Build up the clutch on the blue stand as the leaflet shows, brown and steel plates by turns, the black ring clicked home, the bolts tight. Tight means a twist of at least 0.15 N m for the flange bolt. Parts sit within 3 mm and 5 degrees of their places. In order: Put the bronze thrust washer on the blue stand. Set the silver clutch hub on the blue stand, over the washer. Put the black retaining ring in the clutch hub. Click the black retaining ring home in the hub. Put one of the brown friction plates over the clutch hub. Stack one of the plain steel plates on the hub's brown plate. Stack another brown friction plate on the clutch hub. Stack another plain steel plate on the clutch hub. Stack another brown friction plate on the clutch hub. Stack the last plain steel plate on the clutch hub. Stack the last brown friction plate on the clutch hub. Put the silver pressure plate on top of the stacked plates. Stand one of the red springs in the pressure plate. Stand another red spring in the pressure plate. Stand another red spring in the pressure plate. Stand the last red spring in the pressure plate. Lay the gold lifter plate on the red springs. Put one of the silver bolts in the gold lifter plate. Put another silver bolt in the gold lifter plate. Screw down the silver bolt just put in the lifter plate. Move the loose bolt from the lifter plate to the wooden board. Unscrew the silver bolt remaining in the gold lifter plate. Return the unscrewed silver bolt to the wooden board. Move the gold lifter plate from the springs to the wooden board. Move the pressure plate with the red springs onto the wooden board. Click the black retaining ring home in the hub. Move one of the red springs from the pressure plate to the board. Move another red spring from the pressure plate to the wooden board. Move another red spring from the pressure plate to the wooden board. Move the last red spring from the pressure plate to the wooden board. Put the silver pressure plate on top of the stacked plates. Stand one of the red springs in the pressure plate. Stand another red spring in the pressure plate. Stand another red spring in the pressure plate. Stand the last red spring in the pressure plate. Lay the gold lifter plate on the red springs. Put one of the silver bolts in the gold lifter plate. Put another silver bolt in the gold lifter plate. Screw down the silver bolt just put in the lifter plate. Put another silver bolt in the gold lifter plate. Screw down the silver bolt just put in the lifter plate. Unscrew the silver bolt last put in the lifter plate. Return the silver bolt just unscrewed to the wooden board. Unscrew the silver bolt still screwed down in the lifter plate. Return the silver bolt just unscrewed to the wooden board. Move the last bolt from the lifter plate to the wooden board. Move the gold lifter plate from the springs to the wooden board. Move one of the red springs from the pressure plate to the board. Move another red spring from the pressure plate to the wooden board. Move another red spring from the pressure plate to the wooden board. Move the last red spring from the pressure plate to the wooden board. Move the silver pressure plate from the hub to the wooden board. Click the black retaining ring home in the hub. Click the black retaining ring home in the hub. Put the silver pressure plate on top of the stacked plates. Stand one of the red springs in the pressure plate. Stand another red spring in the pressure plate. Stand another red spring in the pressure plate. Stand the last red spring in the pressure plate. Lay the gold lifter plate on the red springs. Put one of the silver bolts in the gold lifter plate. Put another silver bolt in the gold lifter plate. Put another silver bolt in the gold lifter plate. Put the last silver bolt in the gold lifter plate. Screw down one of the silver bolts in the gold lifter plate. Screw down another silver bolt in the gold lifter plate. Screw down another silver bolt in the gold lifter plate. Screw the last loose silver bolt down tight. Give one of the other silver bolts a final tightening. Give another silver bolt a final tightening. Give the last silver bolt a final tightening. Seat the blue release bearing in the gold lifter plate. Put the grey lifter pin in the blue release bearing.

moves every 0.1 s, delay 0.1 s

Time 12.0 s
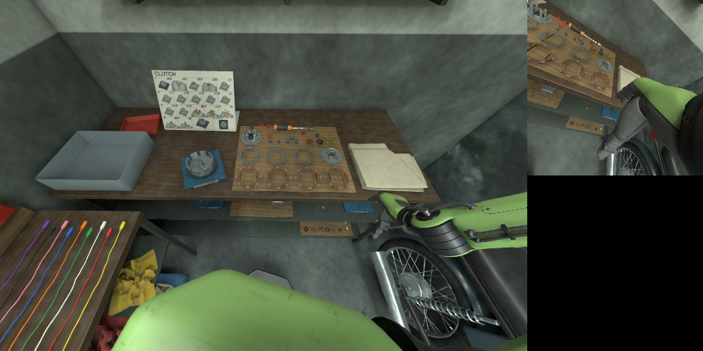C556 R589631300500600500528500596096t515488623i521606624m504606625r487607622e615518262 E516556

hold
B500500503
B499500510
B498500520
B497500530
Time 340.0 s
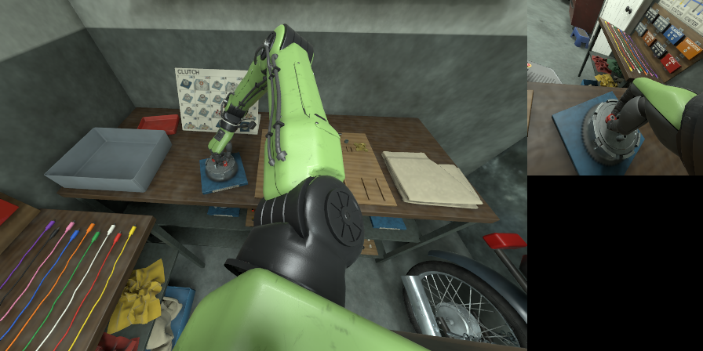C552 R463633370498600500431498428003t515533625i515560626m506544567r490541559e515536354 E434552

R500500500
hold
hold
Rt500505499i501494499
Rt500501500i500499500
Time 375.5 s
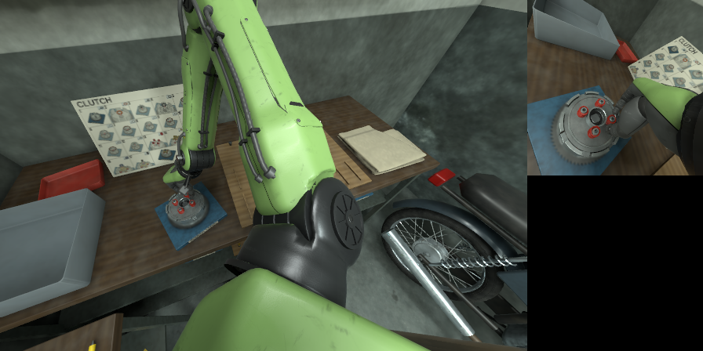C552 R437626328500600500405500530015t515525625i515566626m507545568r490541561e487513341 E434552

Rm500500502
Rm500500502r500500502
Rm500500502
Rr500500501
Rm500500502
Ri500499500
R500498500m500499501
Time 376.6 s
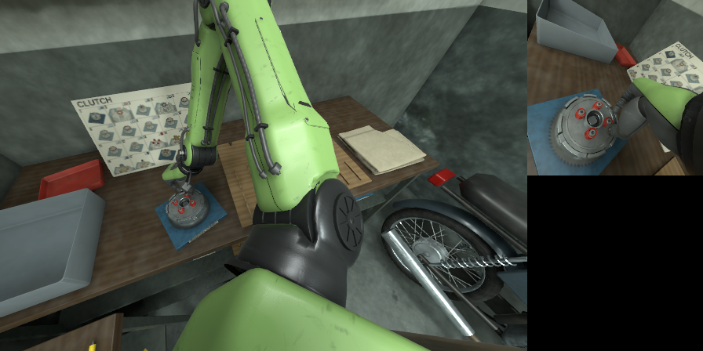C552 R437623329496600500404496527018t515524624i515570625m506544573r490540566e493513343 E434552

R501501535499501507500
R502510547499503505500i500502500
R505513551500504504500
R508513550500503503500
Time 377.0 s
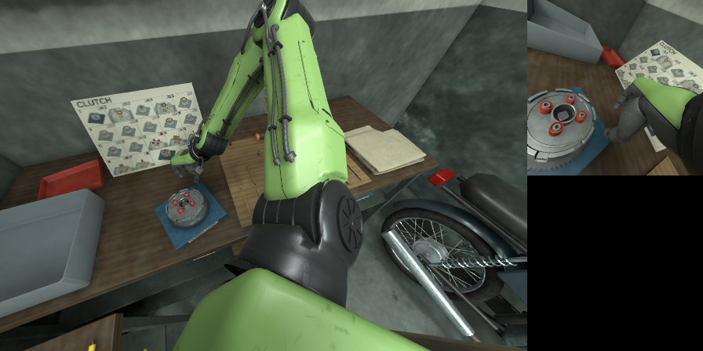C552 R437624345486599499406487530028t515517624i515576625m506543574r490540566e512523351 E434552

R511512550500503503500
R514511550500504503500
R516510549500504502500
R519509548500504502500
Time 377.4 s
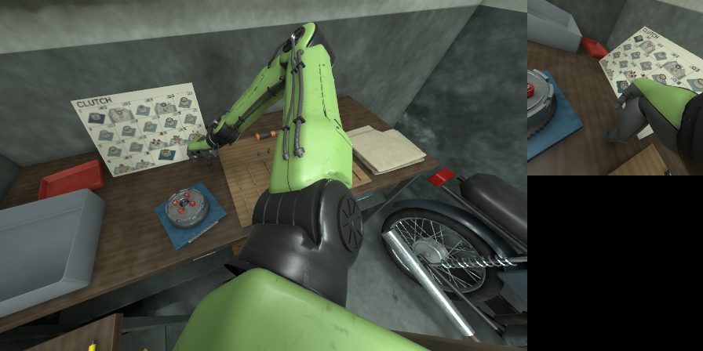C552 R443629367482598499408483535028t515517624i515577625m506543574r490540566e526535354 E434552

R521508547499505501500
R523506547498506500500
R526505546498507499500
R528504544498507498500
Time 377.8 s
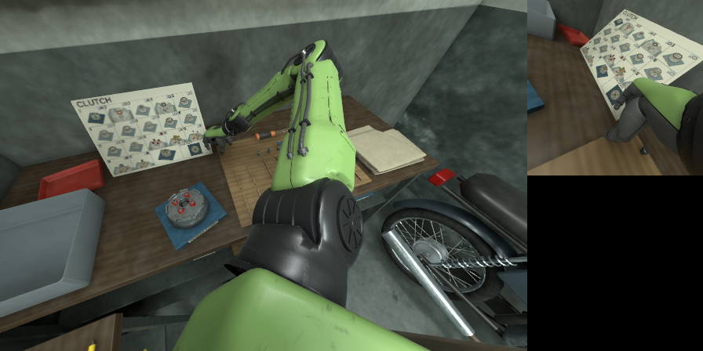C552 R452632388481598498411483542028t515517624i515577625m506543574r490540566e532542354 E434552

R530501543497508496500
R532499541497508496500
R533497540497508496500
R536496538497509496500
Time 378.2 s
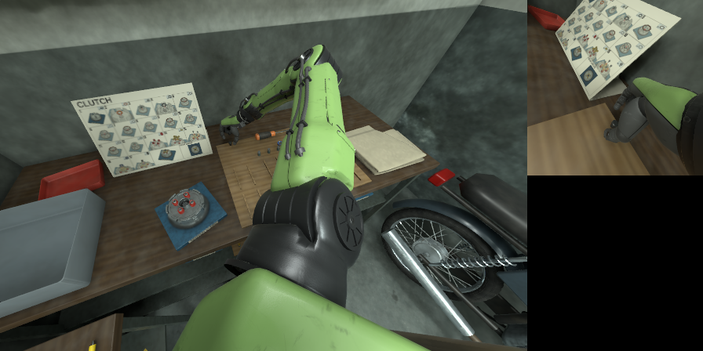C552 R466633406485599496416489553028t515517624i515577625m506543574r490540566e533544354 E434552

R538494536497509496500
R540493532497508496500
R543493528497507497500
R546494523498507498500
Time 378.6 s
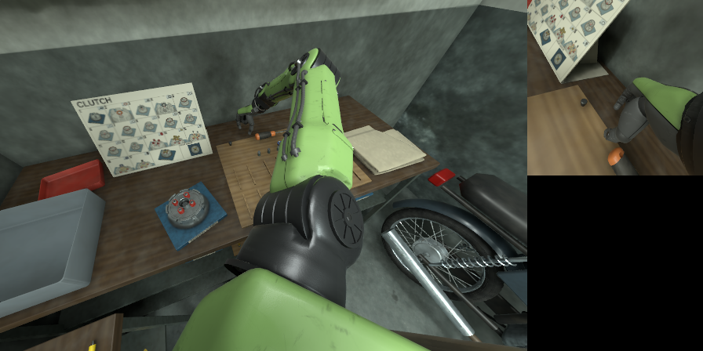C552 R483630421489599492423497563028t515517624i515577625m506543574r490540566e532545354 E434552

R549496519498507498500
R550496516499507498500
R551498512499507498500
R551499509499507498500
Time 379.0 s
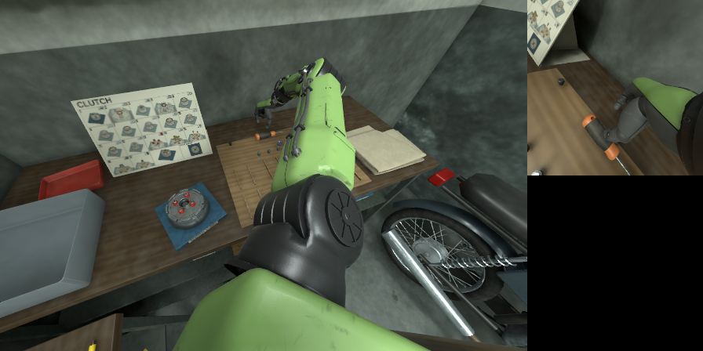C552 R505628429490599491430500571028t515517624i515577625m506543574r490540566e536550353 E434552

R552501506499507498500
R553502504500507498500
R553502502500508497500
R552503500500509497500
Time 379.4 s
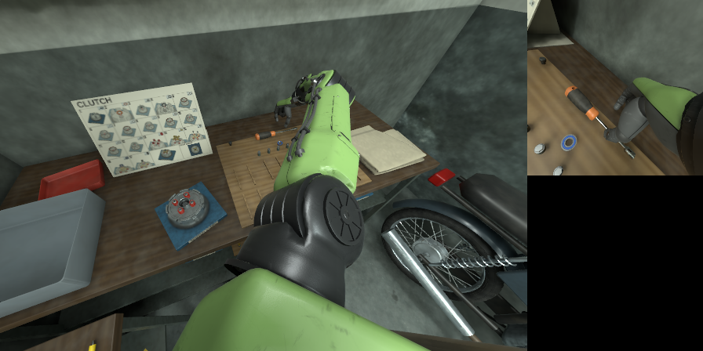C552 R528629431492599491438502578028t515517624i515577625m506543574r490540566e543555352 E434552

R552505499501510497500
R552507498501510497500
R552508496502510497500
R549509494502510497500
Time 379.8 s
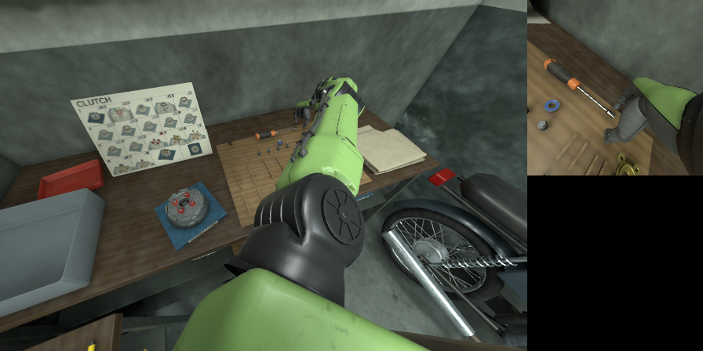C552 R551630431495600493450504587028t515517624i515577625m506543574r490540566e549559349 E434552

R544509493502509497500
R537509492503508497500
R527508494502506498500
R518507495501504498500
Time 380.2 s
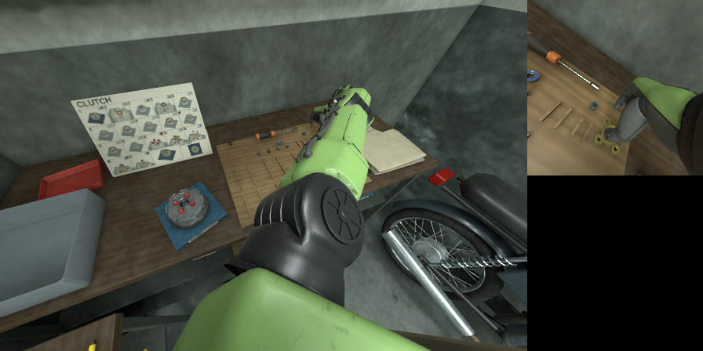C552 R569636428498600497462502592028t515517624i515577625m506543574r490540566e556565345 E434552

R512505497
R506501499501501499500
R502500499
hold
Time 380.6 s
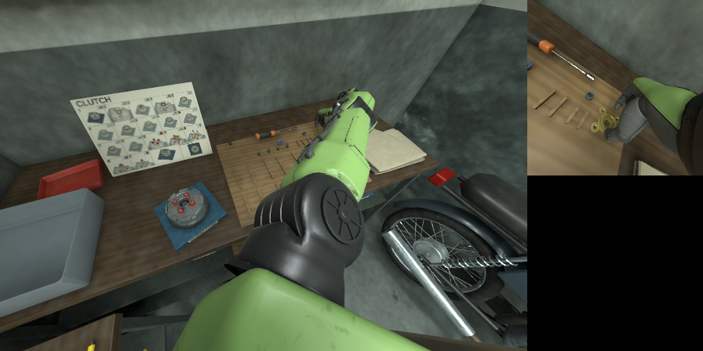C552 R573636427499600497464502593028t515517624i515577625m506543574r490540566e558566343 E434552

R500500499
hold
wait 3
R499504500501501500500
R500509499501502499500
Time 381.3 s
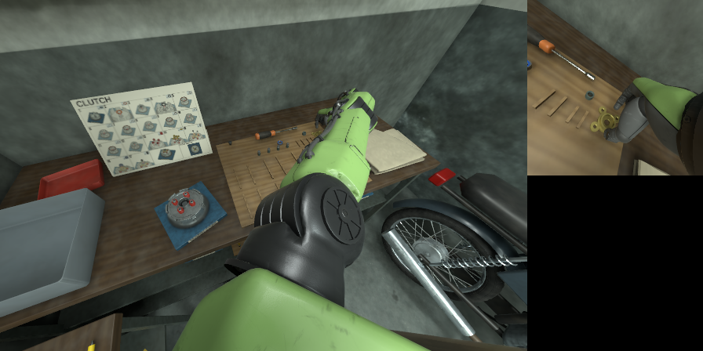C552 R574637427499600498465502593028t515517624i515577625m506543574r490540566e558566343 E434552

R500510499501502499500
R500507499
R499505499501501500500
R500504500
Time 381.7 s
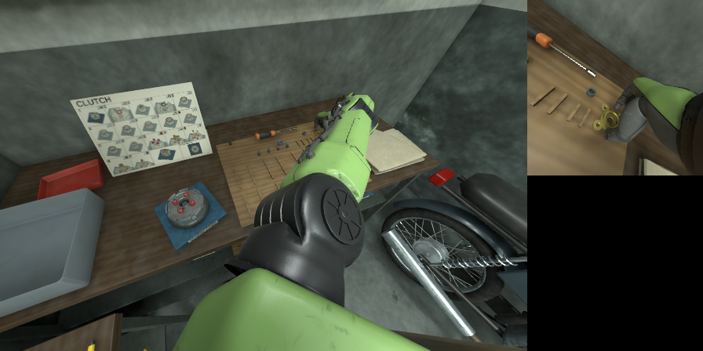C552 R574640427500600499467501594028t515517624i515577625m506543574r490540566e559567343 E434552

hold
hold
Rt500504500i500496500
Rt500505500
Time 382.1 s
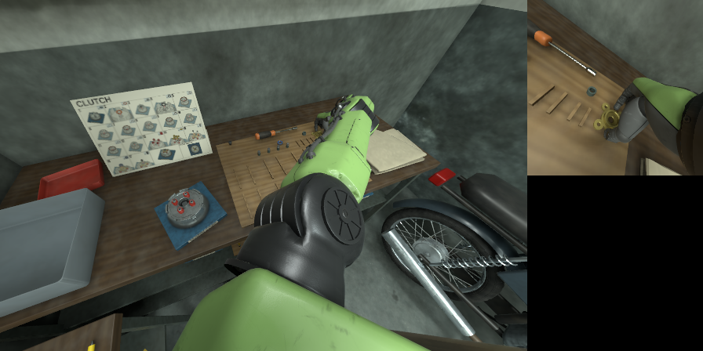C552 R574641427500600499467500594028t515517624i515577625m506543574r490540566e559567343 E434552

Ri500496500
Rt500504500i500496500
Rt500503500i500496500
Rt500503500i500496500
Rt500501500i500499500
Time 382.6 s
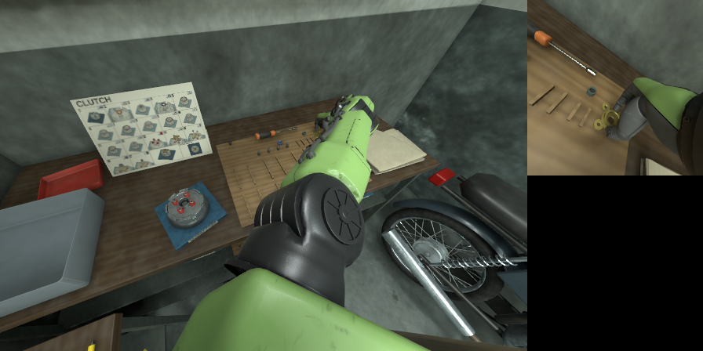C552 R574641427500600499467500594020t515523624i515571625m506543574r490540566e559567343 E434552

Rt500505499i500495499m500500499r500500499
Rt501509498i501491498m500500497r500500497
hold
Rt500510498i501490498m500500497r500500497
Rm500500497r500500497
Rm500500497
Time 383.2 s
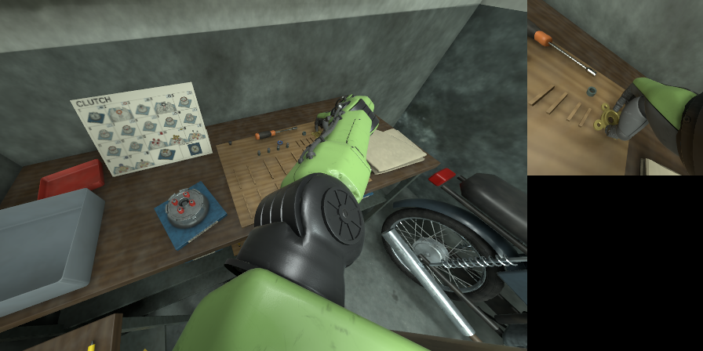C552 R574641427500600499467500594018t515524624i515570625m506543571r490540563e559567343 E434552

Rm500500497r500500497
hold
Rt501509498m500500497r500501497
R500495500e501493500
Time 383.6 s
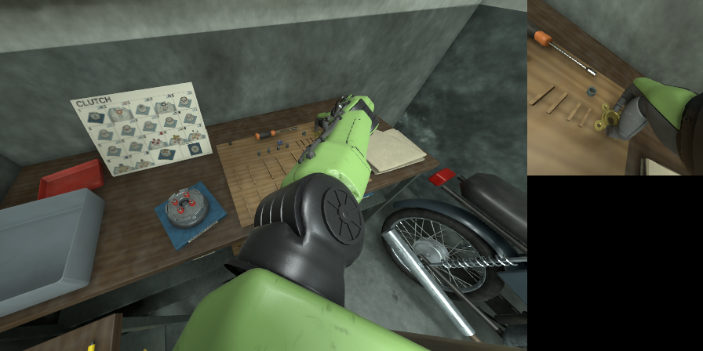C552 R574641427500600499467500594018t515524624i515570625m507543567r490540559e559567343 E434552

R500487500m500500497r500501498e500486500
R500481499e500481500
R500481499t501508499i501492499m500501498r500501499e501480499
R500488499t500504500i500496500r500501499e501486499
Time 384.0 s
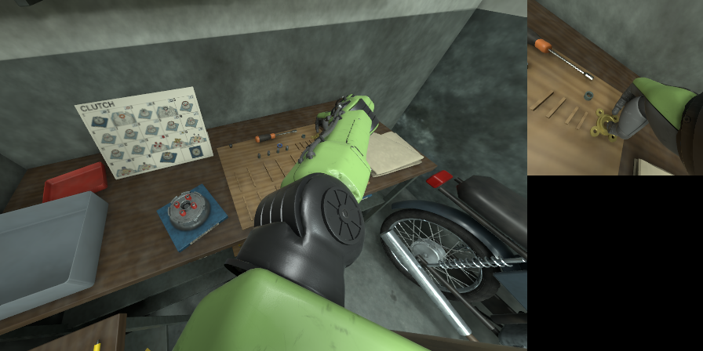C552 R574641427500600499467501594006t516532622i516561623m507543564r490541557e559568343 E434552

R500501500t499498502i499502502m500500511r500499509e500501500
Rt499498502i499501502
Rt500500501i500499501
Rt500504500i501495500r500500503
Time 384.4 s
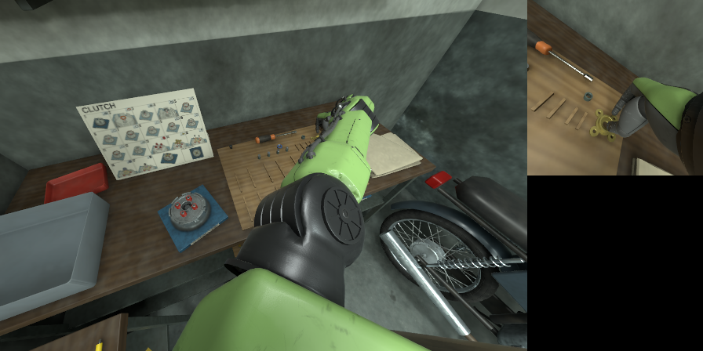C552 R574641427500600499467501594006t515531624i515562626m507543573r490540565e559567342 E434552

Rt500505500i501494500
Ri500495500
Rt500503500i500495500
Rt500504500i501495500
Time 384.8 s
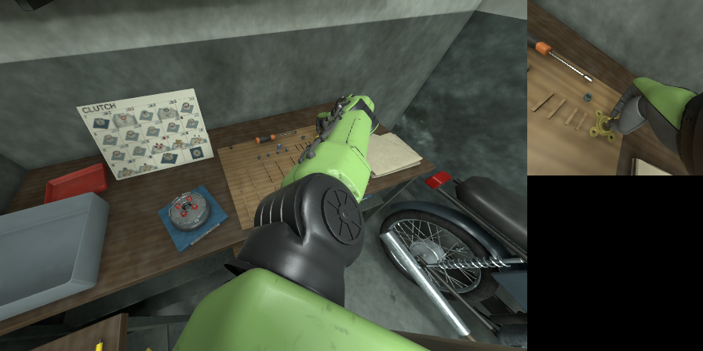C552 R574641427500600499467500594000t515536624i516556626m507544574r490540566e559567343 E434552

R500498500t500504500i501496500
R500495500t500504500
R500494500500499500500t500504500
Rt500503499i500495498
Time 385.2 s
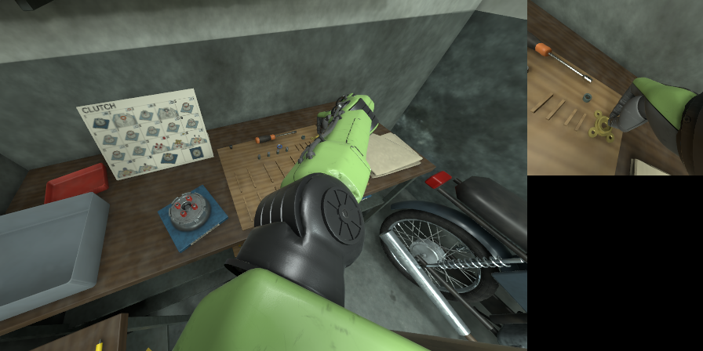C552 R574640427499600499467501594000t515540625i517552626m507544574r490540566e559567343 E434552

Rt500508497i501490496m500500497r500500498
Rt500504498i501494498r500500497
Rm500500497r500500497
Rt500503499i500497499
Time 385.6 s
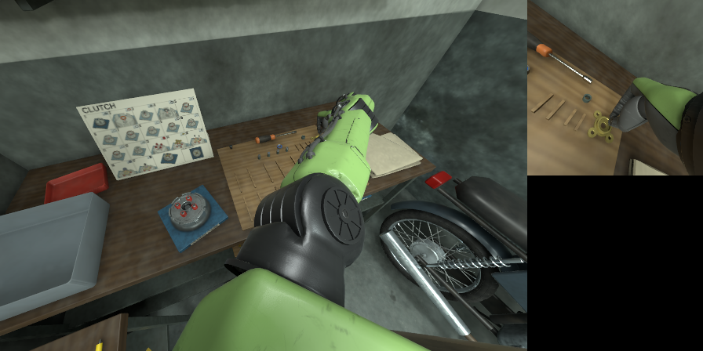C552 R574639427499600499466501594000t515540624i517551625m507544572r490540564e559567343 E434552

Rt500493502i499510502
Rt500477503i498532503m500500501r500500501
Rt498459501i497545500m500500503r500500502
Rt501460499i500542497r500500503
Rt501468496
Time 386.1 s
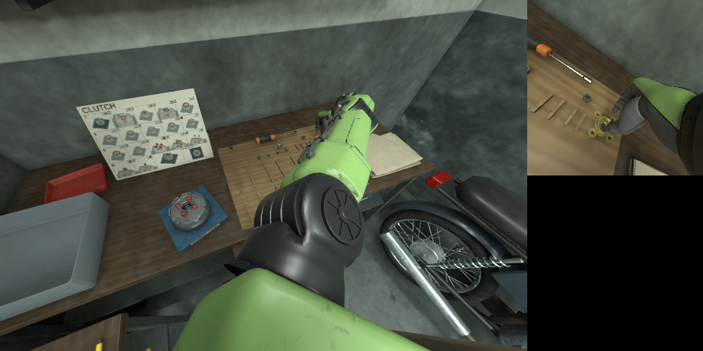C552 R574639427499600499466501594027t514520627i515579629m507544572r490540564e559567343 E434552

Ri501512497
hold
hold
R501493498499498500500t500507501i500497501
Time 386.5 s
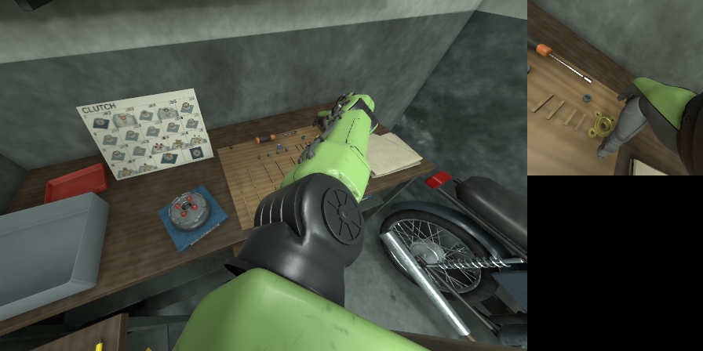C552 R574639427499600499466501594071t515489623i515605624m507544574r490540566e559567343 E434552

R502488497499495501500t500515501i500489502
R501488498500495501500t500515499i500489501
R501493498500497500500t500512495i500488498
R500496499t500511488i500489491
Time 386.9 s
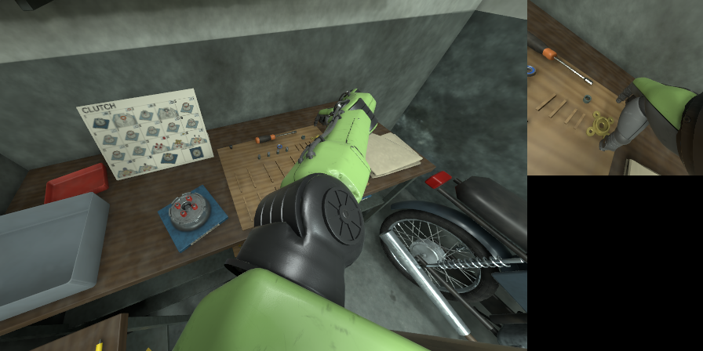C552 R574636426499600498462501592053t516501624i515596626m507544574r490540566e558567343 E434552

Rt500511484i500486483
Rt500506490i501489485
Rt500505493i500497493
R500500499t500500499i500501500
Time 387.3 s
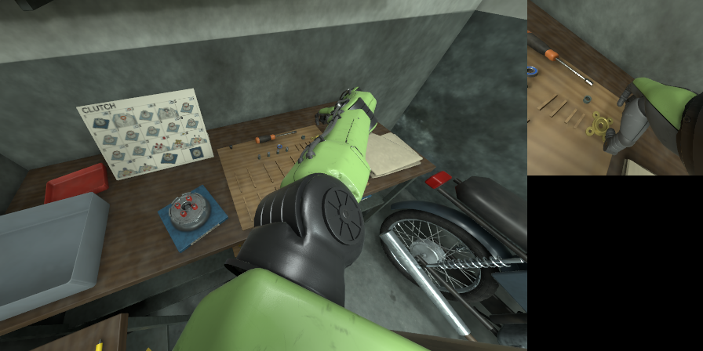C552 R574635426499600498460502592031t516515609i516578610m507544574r490540566e558567343 E434552

R500504499t500503499i500499501m500500499r500500499e500504500
R500512499t500499501i500500499m500500501r500499500e500511500
R500519500t500502500i500497499m499500500r500500499e500518500
R500523500t500504500i501496499m500500497r500500497e500522500
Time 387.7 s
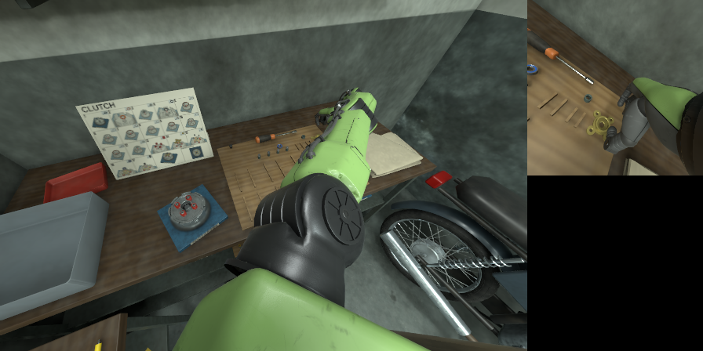C552 R575636426499600498460501592029t516516608i516578609m507544573r490540566e558567343 E434552

R500522500t500505499i501495499e500522500
R500516500m500500497r500500497e499520501
R500508500t500498498i500502499m500500503r500500503e499511501
Rt500497499
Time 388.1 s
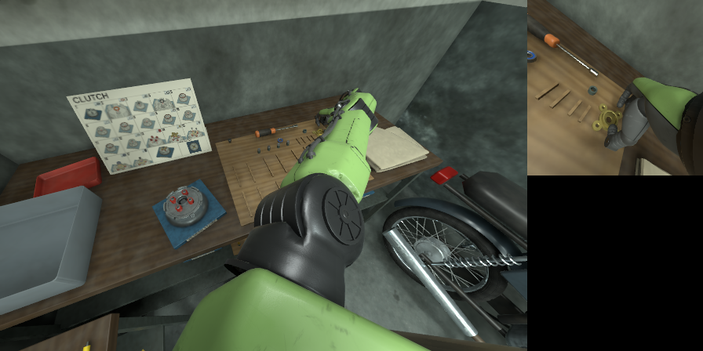C552 R575636426499600498461501592023t516521608i517573608m506544571r490540563e558567343 E434552

hold
hold
hold
hold
hold
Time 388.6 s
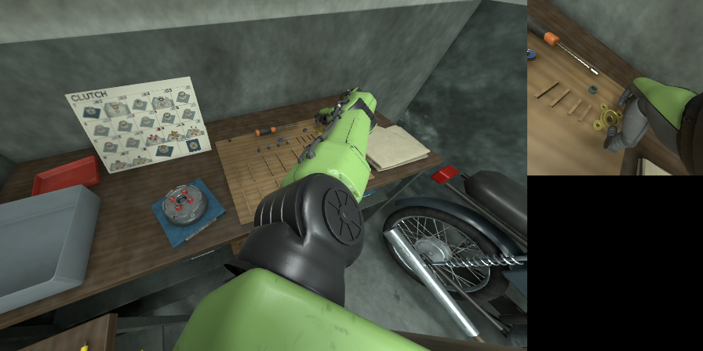C552 R575635426499600498461501592027t516518607i516576607m506544574r490540566e558567343 E434552

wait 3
R499504500500501500500
R499509500501502500500
R500510500501502499500
R500508500501501499500
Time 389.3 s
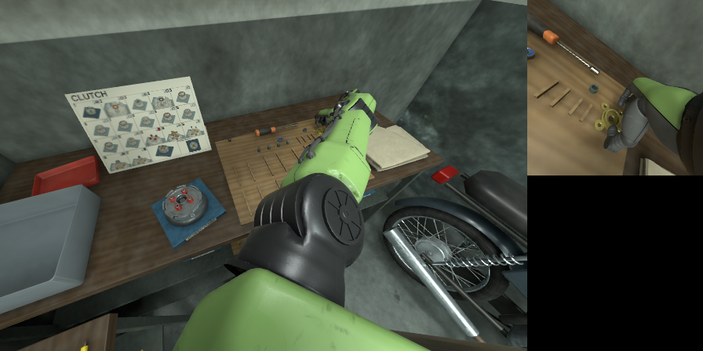C552 R574637426499600499462501592027t516518607i516576607m506544574r490540566e559567343 E434552

R500506500
R500504500501501500500
R500502500
hold
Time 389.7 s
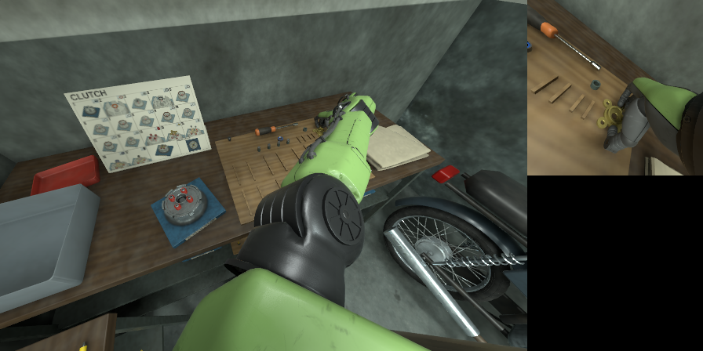C552 R575640426500600500463500593027t516518607i516576607m506544574r490540566e559568342 E434552

hold
Rt500504500i500496500
Rt501505500i500495500
Ri500495500
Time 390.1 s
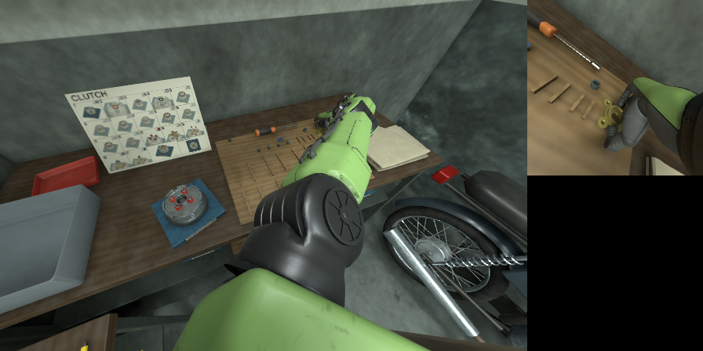C552 R575641426500600500464500593025t516519607i516574607m506544574r490540566e559568342 E434552

Ri501495500
Rt500500499i500498499
Rt500502499i501496498m500500497r500500498
Rt500505498i501495497r500500497
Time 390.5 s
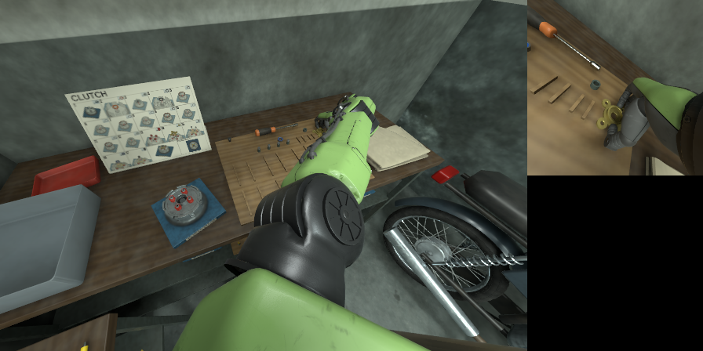C552 R574640426500600500464500593023t516520607i517572608m506544574r490540566e559568342 E434552

Rm500500497
Rt501506499i501494499m500500497r500500497
Ri500496500m500500497r500500497
Rt500502500i500498501m500500497
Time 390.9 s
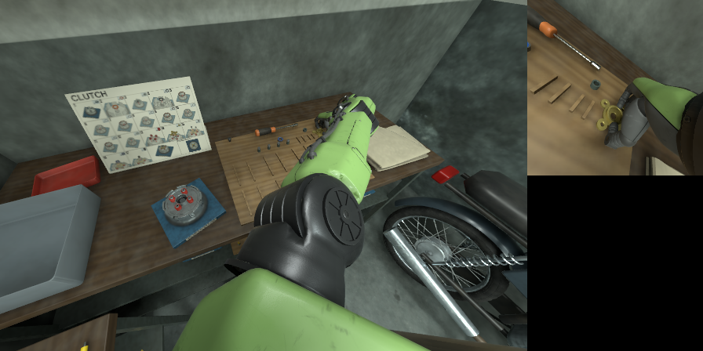C552 R574641426500600500464500593018t517523606i517569606m506544570r490540562e559568342 E434552

Rt500501500m500500497r500500497
Rm500500497r500501498
Rm500500499
hold
hold
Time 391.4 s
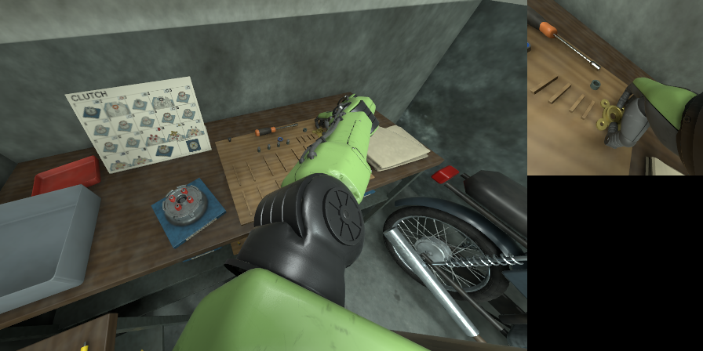C552 R575640426500600500464500593018t517523607i517569607m506544567r490541559e559568342 E434552

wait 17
Ri500499500
Rt500501500i500499500
Rt500498500i500502500
Rt500497500i500503500
Rt499495501i499504500
Rt499494500i499507500m500500502r500500502
Ri499505500m500500505r500499504
Rm500500506r500499505
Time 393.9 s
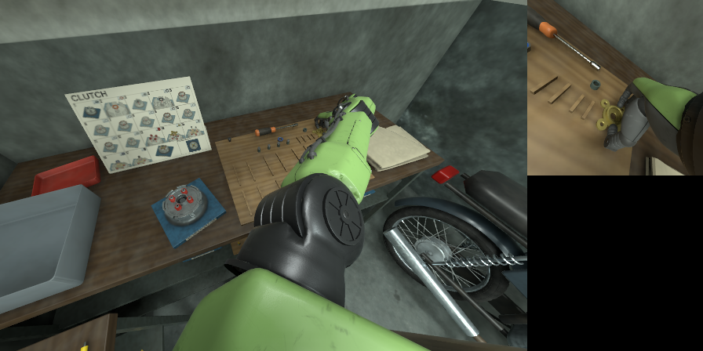C552 R575640426500600500464500593025t516519607i516574608m506544567r490541559e559568342 E434552

Rt500499500m500500505r500499504
Rr500500503
hold
Rm500500501
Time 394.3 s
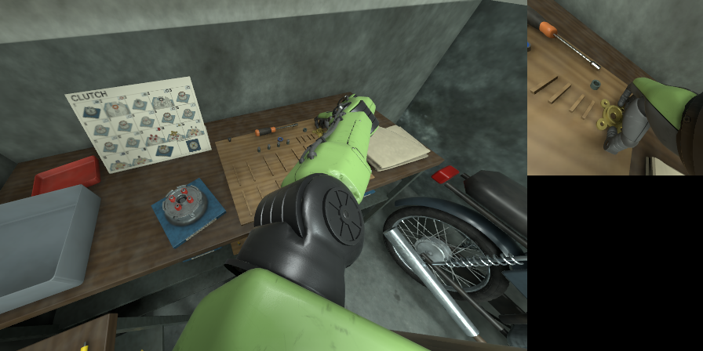C552 R575640426500600500464500593029t516516607i516577607m506544573r490540565e559568342 E434552

Rr500500501
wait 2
R500489501499497500500
R500479501499495500500
R499474501499492500500
R498473499500490500500
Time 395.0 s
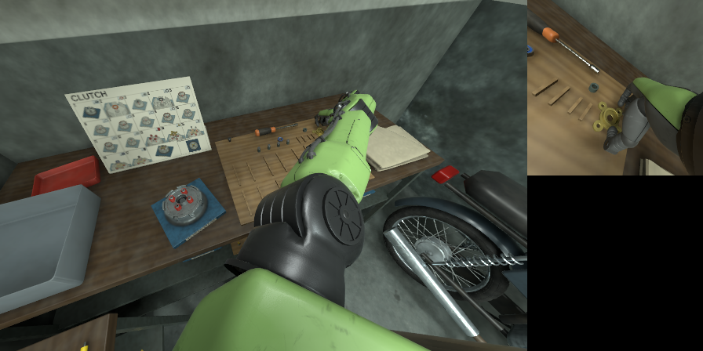C552 R574636427500600499460501592029t516516607i516577607m506544574r490540566e558567343 E434552

R498475498501491500500
R499479498501492500500e496498503
R499485498500494500500
R499491498500497500500
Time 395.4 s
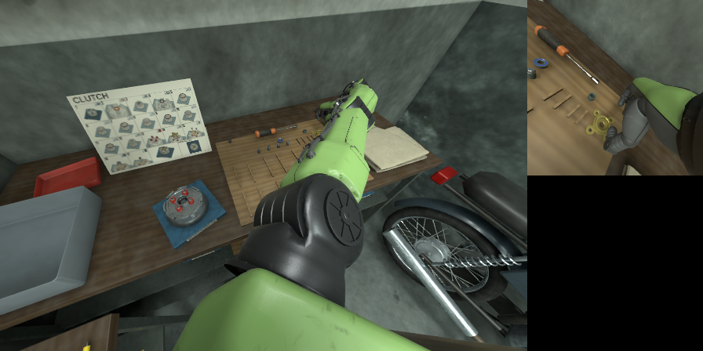C552 R574627426500600500448500585029t516516607i516577607m506544574r490540566e557566344 E434552

R499495499500498500500e499499501
R500499498
hold
hold
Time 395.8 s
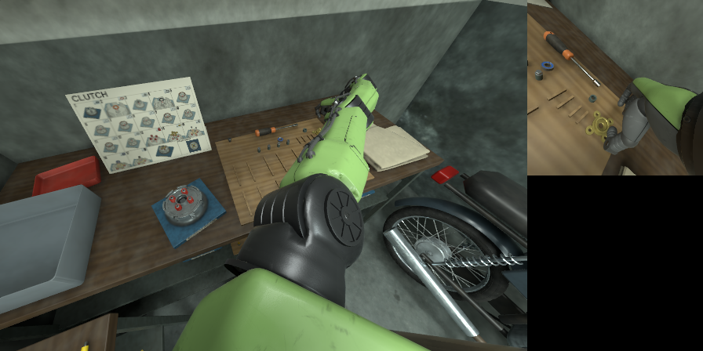C552 R574623426500600500445500584029t516516607i516577607m506544574r490540566e556566345 E434552

R500501500
R500505500e500506500
R500513500e500514500
R500520500e500520500
